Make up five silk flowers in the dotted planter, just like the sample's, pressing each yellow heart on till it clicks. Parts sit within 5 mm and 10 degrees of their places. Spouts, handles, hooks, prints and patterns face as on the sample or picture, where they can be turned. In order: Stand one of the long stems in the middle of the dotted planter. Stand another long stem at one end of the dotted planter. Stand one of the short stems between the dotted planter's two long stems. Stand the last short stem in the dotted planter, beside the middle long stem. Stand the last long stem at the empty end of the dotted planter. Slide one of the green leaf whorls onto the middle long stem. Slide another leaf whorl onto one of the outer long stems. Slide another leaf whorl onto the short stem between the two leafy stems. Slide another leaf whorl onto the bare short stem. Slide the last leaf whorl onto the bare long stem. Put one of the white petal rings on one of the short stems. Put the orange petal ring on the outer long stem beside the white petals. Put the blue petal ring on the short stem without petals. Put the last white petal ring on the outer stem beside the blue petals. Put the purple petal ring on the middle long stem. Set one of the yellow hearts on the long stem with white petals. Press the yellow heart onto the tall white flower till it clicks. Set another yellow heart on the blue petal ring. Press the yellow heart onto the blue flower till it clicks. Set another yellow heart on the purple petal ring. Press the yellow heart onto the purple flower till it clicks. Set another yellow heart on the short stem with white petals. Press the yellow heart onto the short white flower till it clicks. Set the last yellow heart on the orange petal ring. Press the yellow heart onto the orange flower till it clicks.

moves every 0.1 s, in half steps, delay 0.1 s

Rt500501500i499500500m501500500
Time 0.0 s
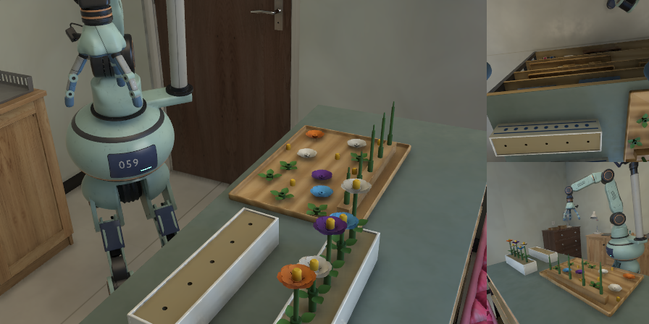C527 R426593511500600500590500543142t500418647i571541647m429541647e410510593

Rt500512500i490494500m510494500
R500498500
Rt500510499i491495499m509495499
R500498500t500507499i491495499m509495499
Rt500506500i490495500m510495500
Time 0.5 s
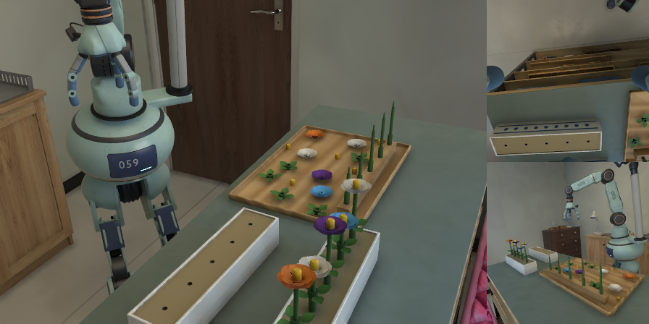C527 R426593511500600500590500543124t500430647i560535647m440535647e410510594

Rt500505500i490494500m510494500
Rt500506500i489494500m511494500
Rt500507500i490494500m510494500
Rt500508500i490494500m510494500 B502498504
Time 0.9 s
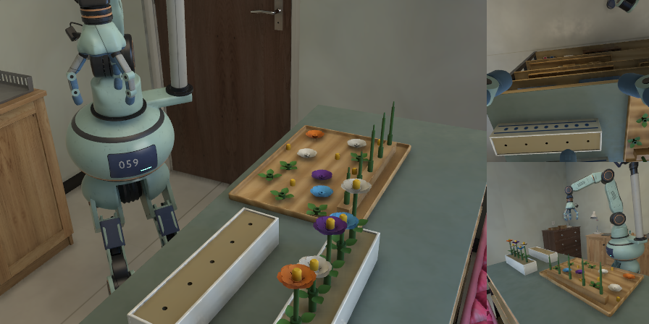C527 R426593511500600500590500543101t500437647i549528647m451528647e410510594

Rt500508500i490494500m510494500 B506493512
Rt500509500i490494500m510494500 B511488522
Rt500509500i490494500m510494500 B516483533
Rt500510500i490494500m510494500 B520478541
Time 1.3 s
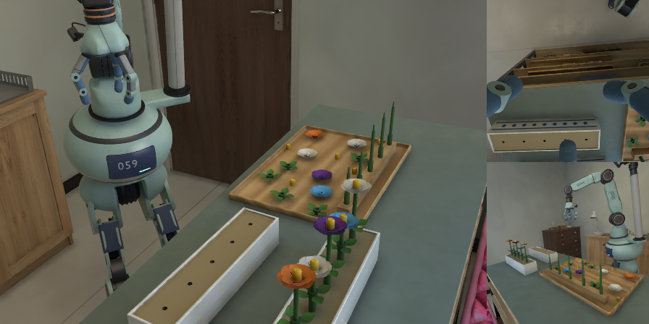C527 R429592508500600500588500547076t500448646i537521647m463521647e409510590

Rt500512500i490494500m510494500 B524474549
Rt500512500i489494500m511494500 B528471556
Rt500512500i489494500m511494500 B531469561
Rt500512500i490494500m510494500 B533467564
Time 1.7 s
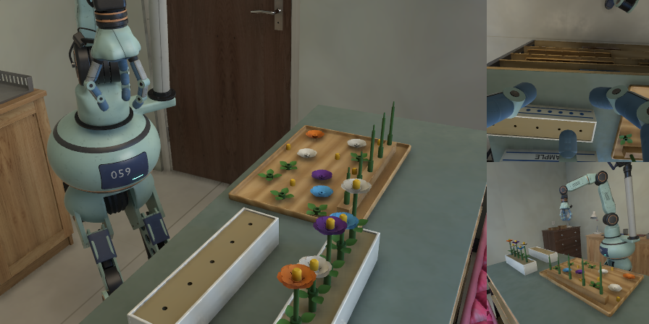C527 R438592499500600500581500559049t500461647i525515647m475515647e407510577

Rt500512500i495497500m505497500 B533466565
Rt500512500i497498500m503498500 B533466566
Rt500503499i495497498m505497498 B533467565
Rt500514493i479488488m521488488 B531469561
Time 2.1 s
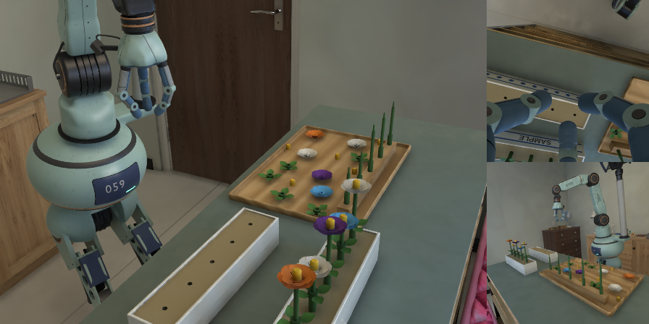C527 R453593487500600500567500574026t500476647i517510647m483510647e407510558

Rt500503499i496498498m503498498 B528471557
Rt500514494i486492491m514492491 B525474551
Rt500494504i509506505m491506505 B521477544
Rt500500501i500501501m500501501 B517481535
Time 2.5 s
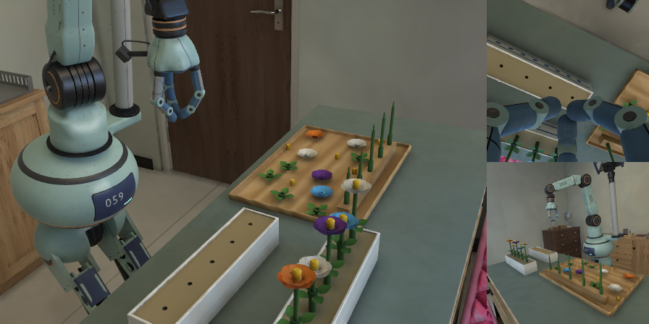C527 R468593480500600500554500584004t500485643i507503642m493503642e410510542

Rt500494504i509506505m491506505 B513486526
B508492515
hold
hold
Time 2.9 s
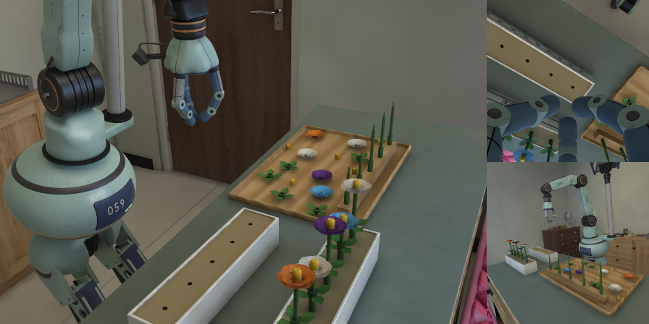C527 R475593477500600500546500589016t500482646i513507646m487507646e413510535

R502500506i501501500m499501500 B500500500
R518502518
R538504531500504498500
R559508553502508496500
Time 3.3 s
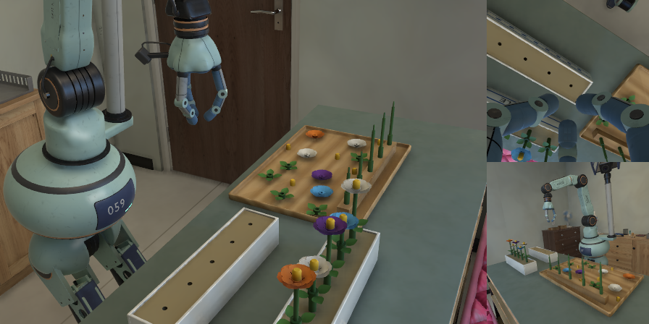C527 R477593479500600500546500589020t500482646i515509646m485509646e413511535

R573512569502510494500
R577514571502514492500
R579516571504516490500
R579516573504518488500
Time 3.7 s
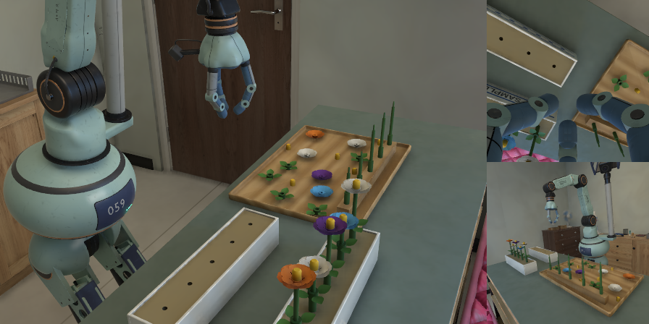C527 R492595493503600500553498585020t500482646i515509646m484509646e416511535

R579518573504518488500
R577518573506518488500
R577518571506518488500
R579518571506518488500
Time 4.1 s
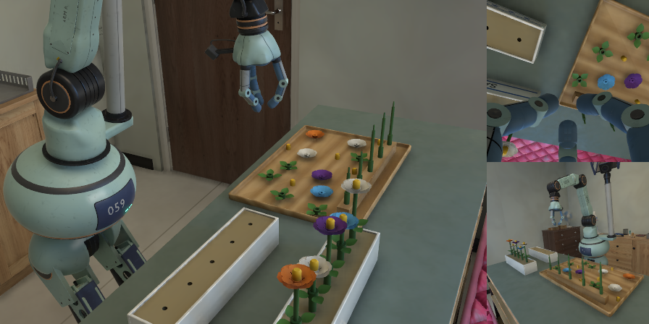C527 R509599509511599502564491577020t500482646i515509646m484509646e423513535

R579518573506518488500
R579518573508518488500
R579520571508518488500
R579520571508518488500
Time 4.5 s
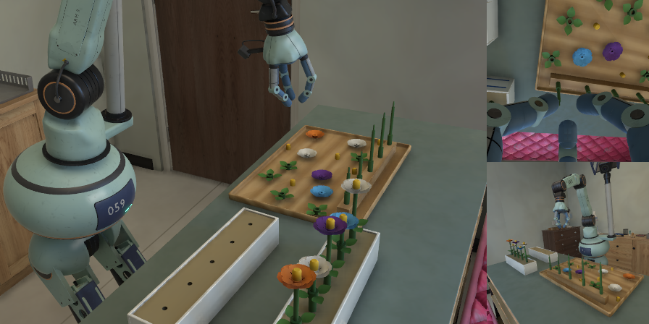C527 R526603525519598504572483567020t500482646i515509646m484509646e432516537

R579518571508518490500
R579520571508518490500
R579522571508518488500
R577520571508516488500
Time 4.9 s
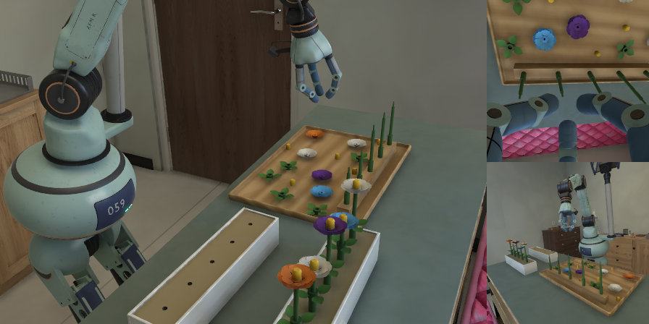C527 R543607541527596506579475555020t500482646i515509646m484509646e443522540

R579520571508516488500
R579522571510518490500
R579522571510518490500
R579522571510516488500
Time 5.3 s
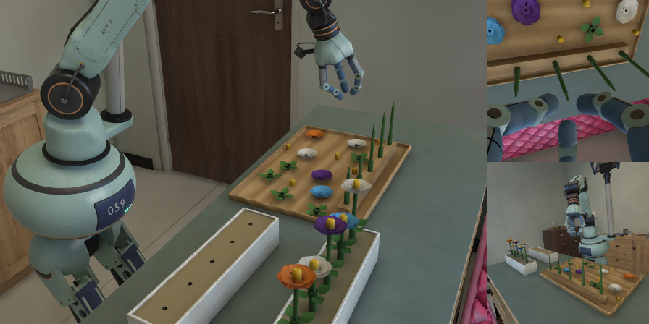C527 R560612557535594507584466543020t500482646i515509646m484509646e455530546

R577524571510516488500
R577524571510516490500
R577526569510516490500
R579528569510514490500
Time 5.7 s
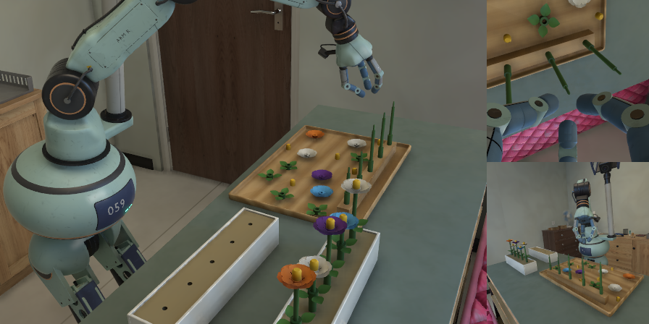C527 R577617573542590509586457530020t500482646i515509646m484509646e467543553

R575528565508512490500
R561528551506510494500
R542524537504506496500
R522514518
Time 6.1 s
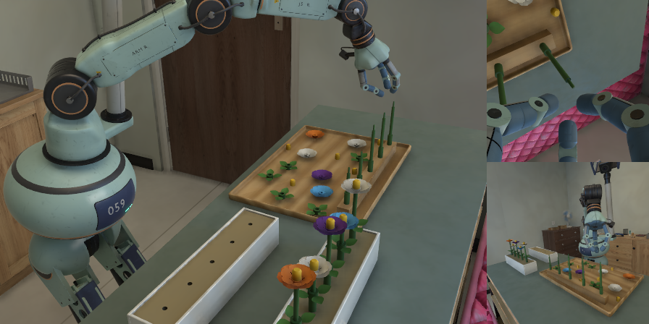C527 R593622587547588510586452519020t500482646i515509646m484509646e478563562

R508504504
hold
hold
R502504500504506498500
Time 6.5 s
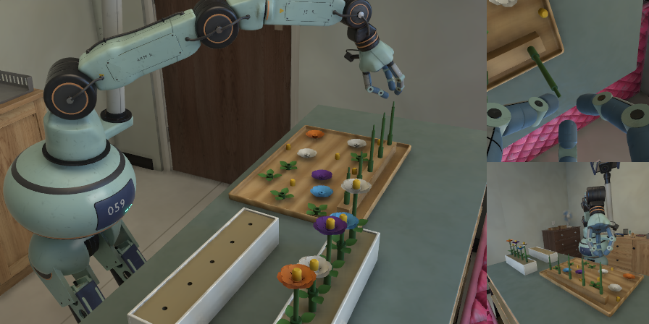C527 R596624589548587510585451518020t500482646i515509646m484509646e480569564

R502508498508512498500
R504508498510514498500
R504508498508516500500
R504508498508516500500
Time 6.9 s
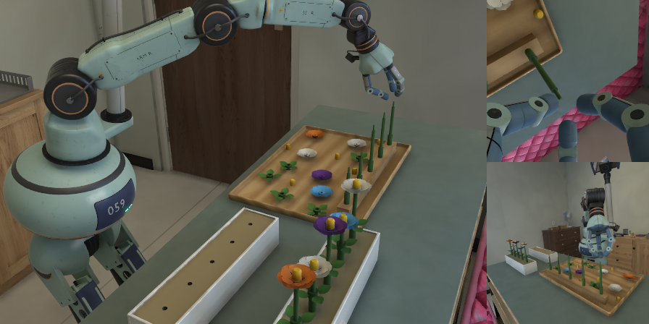C527 R596625589550586511585449509020t500482646i515509646m484509646e480567563

R504510498510514500500
R502508498510514498500
R502514498508514498500
R502534498
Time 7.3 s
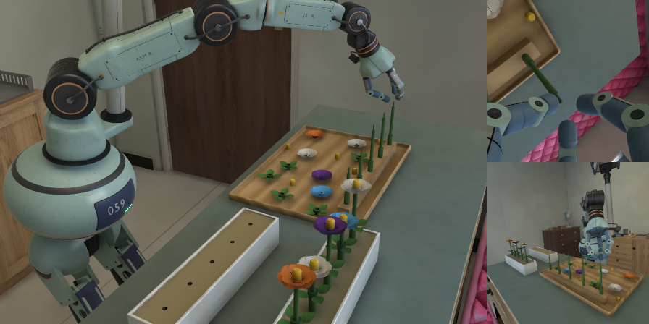C527 R597627588552585511586448496020t500482646i515509646m484509646e480567563

R502558498502504500500
R502564500
R500558500
R500556500
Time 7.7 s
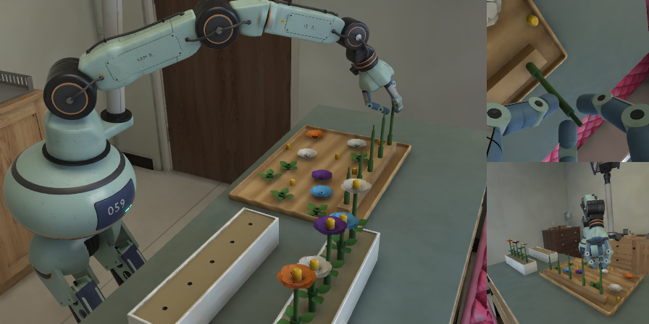C527 R597638588552585510585448491020t500482646i515509646m484509646e481570563

R500550500
R500530500
hold
hold
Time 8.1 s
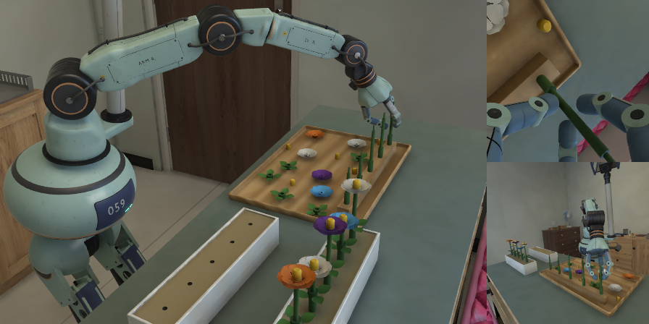C527 R597648588553584510585448491020t500482646i515509646m484509646e482573563

Rt500505500i496498500m504498500
hold
Rt500505500i496498500m504498500
Rt500505500i496497500m504497500
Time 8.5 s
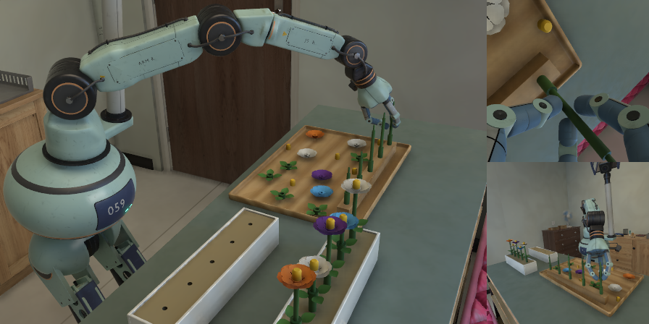C527 R597648588552584510585448491013t500486646i512507647m487507647e482573563

Rt500504498i494496497m506497497
Rt500520488i475485482m525485482
Rt500531476i463479462m537478462
Rt500531476i463479461m538478461
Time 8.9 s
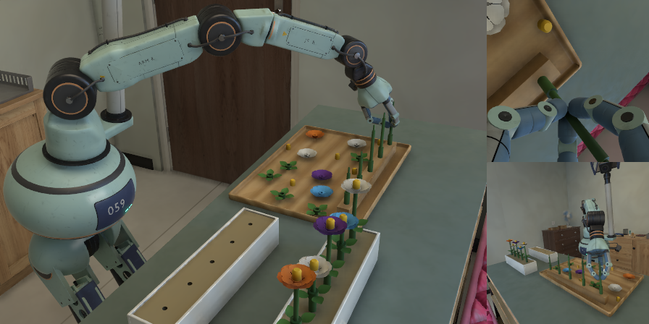C527 R597648588552585510585448491003t500491644i508504645m491505645e482573563

Rt500528478i464481463m537479461
Rt500523482m535482464
Rt500522483i464485465m534483465
R498496500t500521484i465485466m534483466
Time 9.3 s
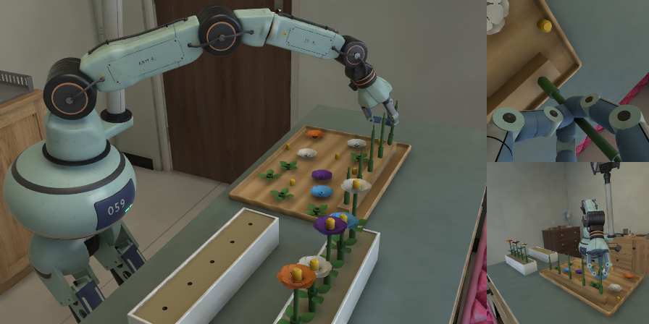C527 R597648588553584510585448491000t500498641i509500644m493502644e482573563

R500472500t500493504i497503500m502501500
R500444500t500505498i482494489m517492489
R500416500t500516489i469486474m530485474
R500400500t500522483i465483466m535482466
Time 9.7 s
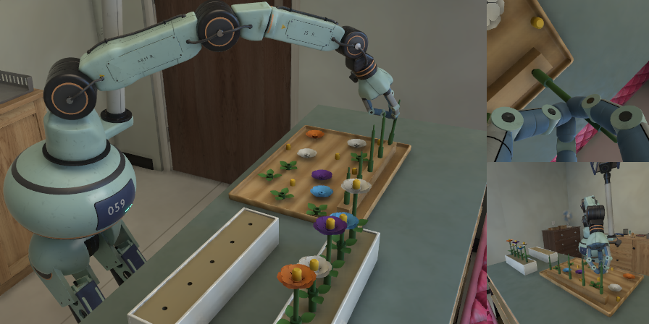C527 R597639588553584510585448491000t500496642i508502645m492503645e481571563

R500394500t500497502i495499498m505498498
R498394500t500506497i483491488m517490488
R494398494t500516490i472485476m528484476
R486402482t500518488i470485475m529484474
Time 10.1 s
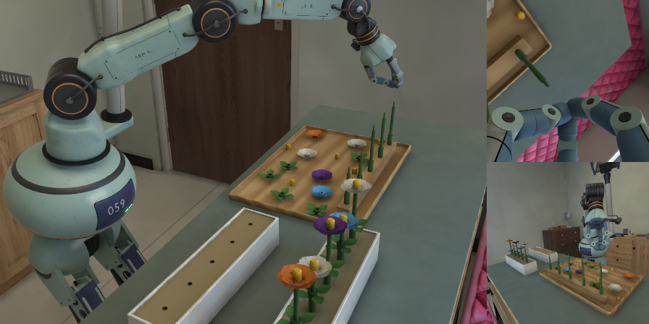C527 R597616588553584510585448491000t500496642i508502645m493503645e479566563

R465424458500500502500t500496502i496499498m504498498
R445450435t500493503i499501500m500499500
R433472423500500504500m501500500
R429484419m502500499
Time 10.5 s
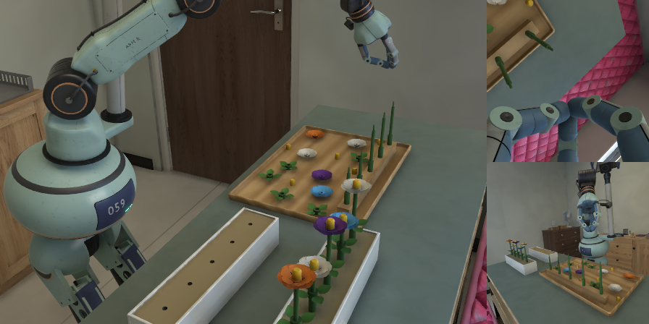C527 R588602577552585510585449491000t500492644i508503645m493504646e472550557

R431494421498500504500
R431500419498500506500t500508496i488494493m512493492
R429504419t500517490i478488483m522488482
R429506419498500506500t500522486i473485476m527485475
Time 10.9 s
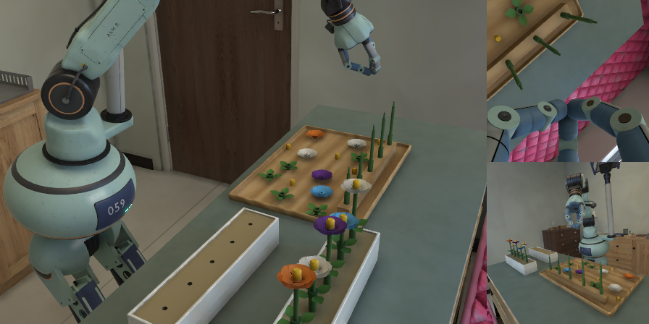C527 R573600559550586510587451491000t500492644i506503645m494503645e458533547

R429506419t500515491i480489484m521489484
R431508419500500506500t500508495i487494491m513493491
R431512419t500501499i495498497m505497497
R433514421498500504500t500496501i502501501m498501501
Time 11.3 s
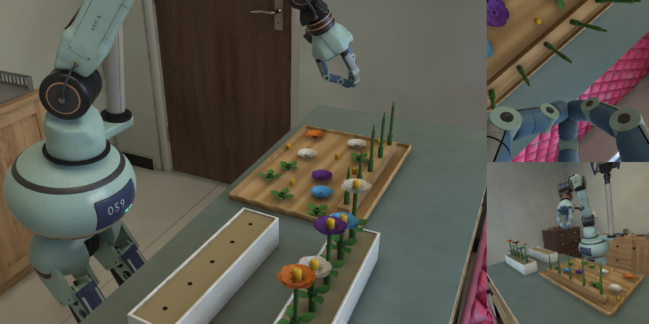C527 R557602541547588510588453491000t500493644i506503644m495503644e446523540

R431514419498500506500
R431514421i501501500
R431516421498502504500t500505498i494497496m506496496
R433516421498502506500t500518490i478488483m522487482
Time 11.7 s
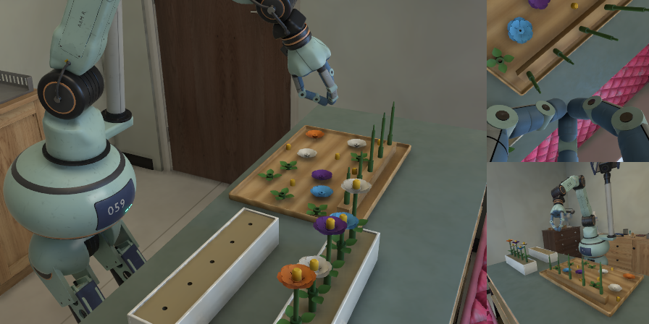C527 R542605524545589509589455492002t500490644i508504645m493504645e436518535

R433518421498500506500t500528479i467481465m533481464
R431520419t500523484i472484473m529484472
R431518421498500504500t500516489i479488482m522487481
R431520421498500506500t500510493i486492489m515491488
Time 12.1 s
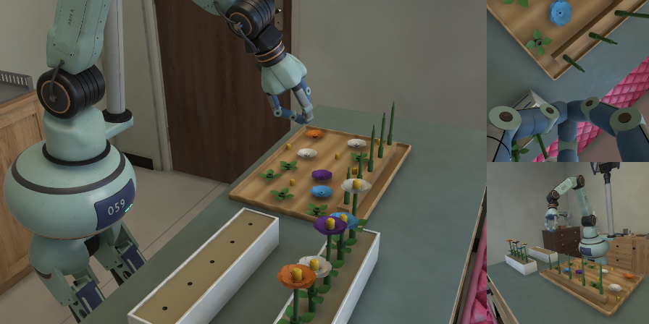C527 R527609506543590509590458492000t500493643i505502643m495502643e428516532

R433520421t500504497i493496495m507495495
R433522421498502504500t500498500i501500500m499500500
R431524419498502506500t500496502i504502502m496501502
R431524419m497501501
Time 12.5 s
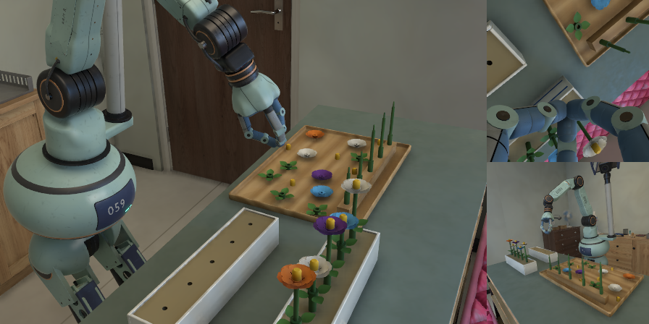C527 R514613491541591508591460492000t500491643i507502643m494502644e424515528

R433524421500500504500t500498501
R433524423498500506500t500515491i482490486m518490486
R431526421t500529478i466481465m534481465
R433528421498500504500t500534470i462479452m538479452
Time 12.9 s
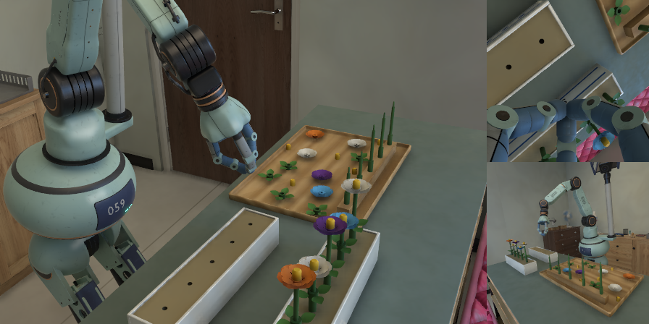C527 R497619471538592508593463492000t500492643i506502642m495502642e424516523

R433530423498500504500t500528477i467481463m533482462
R437532429498502504500t500523482i473484472m528485471
R449530443t500517487i478488480m523488479
R465526458t500512491i484492487m517492486
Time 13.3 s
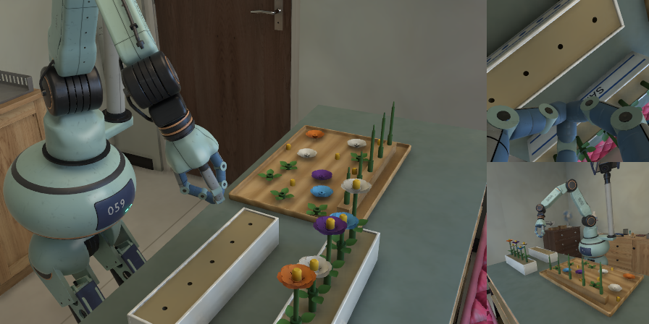C527 R483626455536593507593465492000t500493642i505501641m495501642e423519514

R482514478t500506496i491495494m510496493
R494506494500500502500t500500499i498499499m502500499
Rt500494502i506503503m495504503
hold
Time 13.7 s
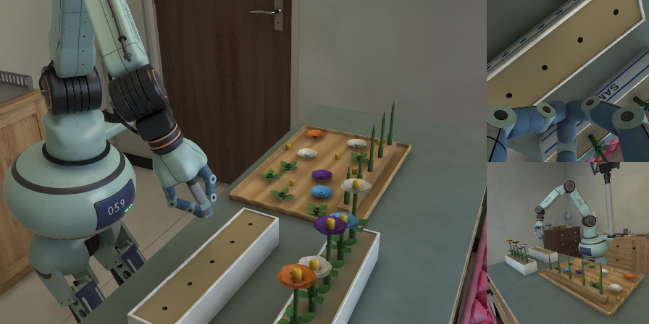C527 R479629451535593507594466492000t500490642i507502642m494502642e423521510

hold
Rt500516492i481490486m519489486
Rt500531478i465481464m535480464
Rt500534472i462479454m537479453
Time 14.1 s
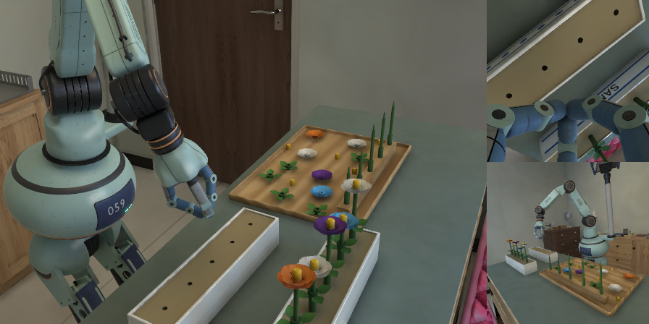C527 R479629451535593507594466492000t500492642i506501641m495502641e423521510

Rt500526478i468483465m531482464
Rt500521484i473486474m526485473
Rt500515489i478490482m520488481
Rt500509493i485493489m514492488
Rt500504497i492497495m507495495
Rt500498500i499501500m499500500
Rt500493503i506505504m493504504
Rm494503504
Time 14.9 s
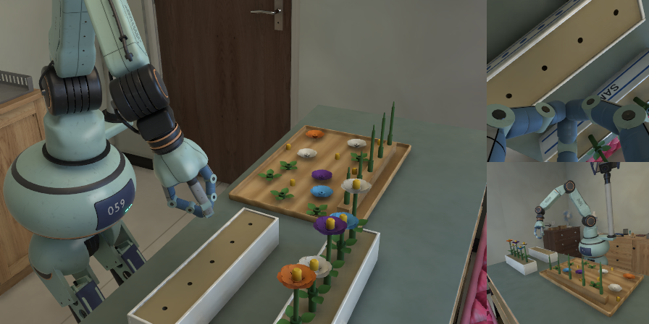C527 R479629451535593507594466492000t500490642i507501641m494503642e423521510

Rt500497502
Rt500517491i481489486m519489485
Rt500532477i464480463m536480462
Rt500535471i462479453m538479452
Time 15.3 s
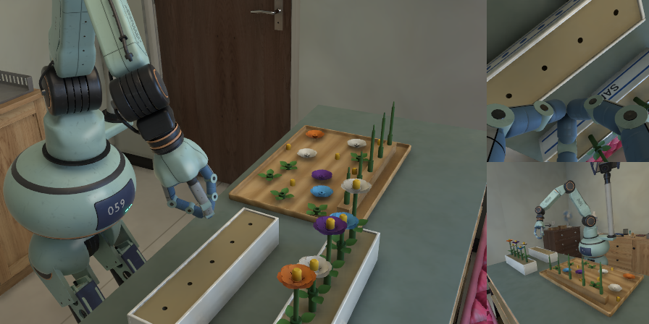C527 R479629451535593507594466492000t500492641i506502641m495502641e423521510

Rt500527480i468483466m531482466
Rt500521485i473486474m526485474
Rt500515489i478489482m521488482
Rt500510494i484493489m515492489
Rt500504497i491497495m508496495
Rt500498500i499501500m501500500
Rt500493503i506504504m494504504
hold
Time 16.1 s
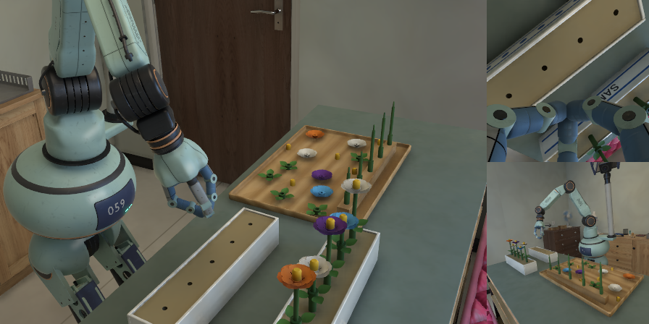C527 R479629451535593507594466492000t500490642i507503642m494503642e423521510

Rt500497503i504503503
Rt500514493i484492489m516491489
Rt500530480i466481467m533481467
Rt500535470i461478451m539477451
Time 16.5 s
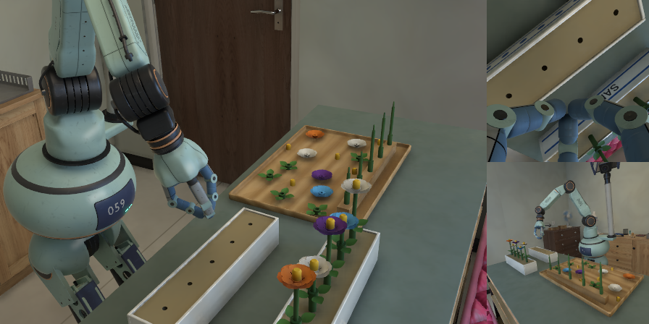C527 R479629451535593507594466492000t500492642i506503642m495503642e423521510

Rt500529475i466481460m534480459
Rt500523481i470484469m529483468
Rt500518486i475488477m524486477
Rt500513491i481491485m519490485
Rt500507495i487495491m512493491
Rt500501498i494499497m505497497
Rt500495502i502503502m497501502
Rt500493503i506505504m494504504
hold
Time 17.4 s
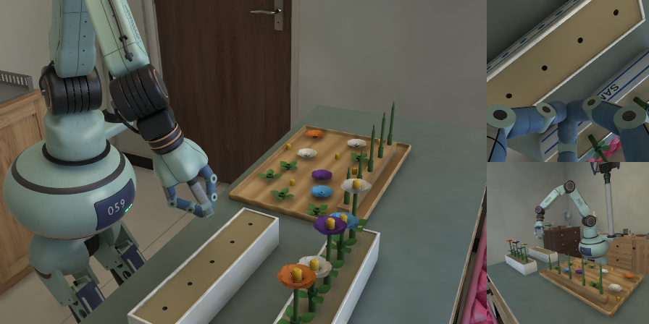C527 R479629451535593507594466492000t500490642i507503642m494503642e423521510

Rt500510495i488494492m512493492
Rt500527482i468482471m531482470
Rt500536470i461477451m539477450
Rt500528477i467482462m533481461
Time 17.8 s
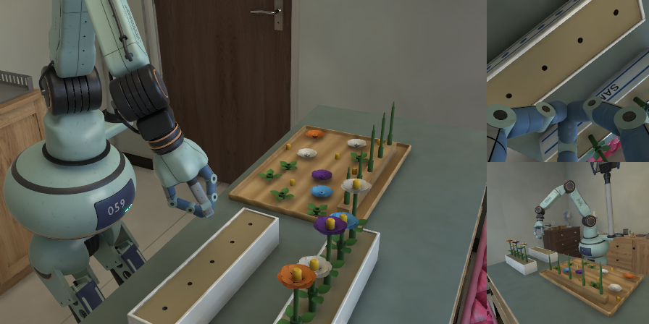C527 R479629451535593507594466492000t500492641i506502641m495502641e423521510

Rt500522483i472484472m528484471
Rt500516488i478487480m522486479
Rt500511492i484490487m516490486
Rt500505496i491494493m509493492
Rt500500499i498499499m502498498
Rt500494503i506503504m494502504
Rt500494503i507503504m494503504
hold
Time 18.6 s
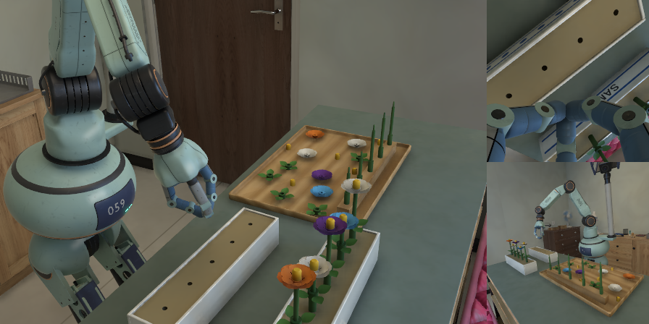C527 R479629451535593507594466492001t500489642i507502642m493502642e423521510

Rt500511494i487493491m513493490
Rt500528481i468483470m532482469
Rt500536470i460479452m539478451
Rt500528478i467482464m533482463
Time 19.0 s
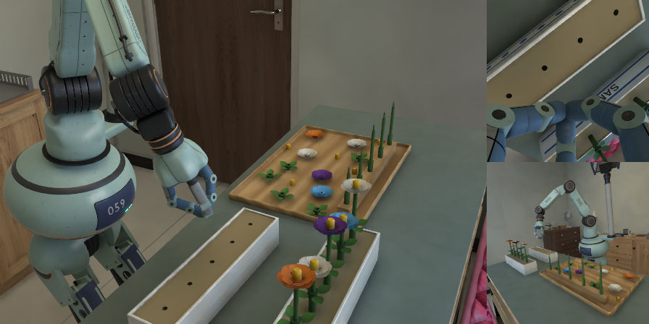C527 R479629451535593507594466492000t500492641i506501640m495501640e423521510

Rt500523483i473485473m528485472
Rt500517488i478489481m523488480
Rt500512492i484492488m517492487
Rt500506496i491496494m510495493
Rt500500499i498500500m503499499
R508498508t500498500i500501500m501500500
R524494528t500494502i506504503m494504503
R543492549t500489504i512508505m487508505
